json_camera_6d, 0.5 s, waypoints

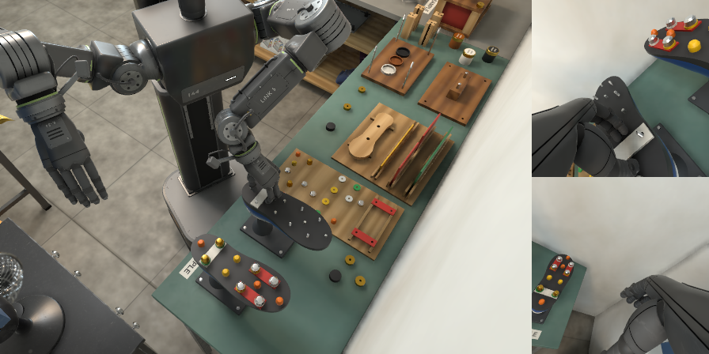R -294 -5 645, -2 55 83, 52 71 -46, 81, tips 13 -10 103, 18 89 104, 3 90 105, -11 90 102, -24 88 86. L -9 42 960, -1 55 83, -81 -50 32, 30, tips 12 -16 104, 19 -60 105, 5 -59 105, -8 -35 52, -18 -34 47. Base. Camera 1015, 2 -55 -83
{"right": {"position": [-0.294, -0.005, 0.645], "rotation": [0.852, -0.430, 0.300, 0.524, 0.714, -0.464], "gripper": 0.081, "thumb": [0.013, -0.010, 0.103], "index": [0.018, 0.089, 0.104], "middle": [0.003, 0.090, 0.105], "ring": [-0.011, 0.090, 0.102], "little": [-0.024, 0.088, 0.086]}, "left": {"position": [-0.009, 0.042, 0.960], "rotation": [-0.590, 0.668, -0.454, -0.807, -0.497, 0.318], "gripper": 0.030, "thumb": [0.012, -0.016, 0.104], "index": [0.019, -0.060, 0.105], "middle": [0.005, -0.059, 0.105], "ring": [-0.008, -0.035, 0.052], "little": [-0.018, -0.034, 0.047]}, "base": [0.000, 0.000, 0.000]}

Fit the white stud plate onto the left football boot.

{"right": {"position": [-0.293, -0.004, 0.645], "rotation": [0.852, -0.430, 0.300, 0.524, 0.715, -0.463], "gripper": 0.081, "thumb": [0.013, -0.010, 0.103], "index": [0.018, 0.089, 0.104], "middle": [0.003, 0.090, 0.105], "ring": [-0.011, 0.090, 0.102], "little": [-0.024, 0.088, 0.086]}, "left": {"position": [0.004, 0.029, 0.938], "rotation": [-0.618, 0.651, -0.440, -0.786, -0.521, 0.333], "gripper": 0.032, "thumb": [0.012, -0.017, 0.104], "index": [0.019, -0.061, 0.105], "middle": [0.005, -0.062, 0.105], "ring": [-0.008, -0.035, 0.053], "little": [-0.018, -0.034, 0.048]}, "base": [0.000, 0.000, 0.000]}
